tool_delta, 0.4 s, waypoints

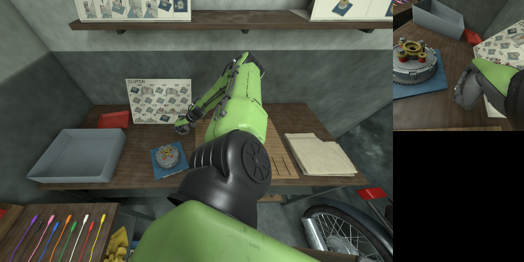R -90 648 479, 0 99 -14, -95 4 31, 1, tips 17 34 106, 19 56 108, 7 45 63, -10 43 56. Base. Head -66 52. Camera 721, 0 79 61, 100 0 0

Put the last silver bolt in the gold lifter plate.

R587528483498500504499t500504498i501496498m500500500r500500500 B500500500
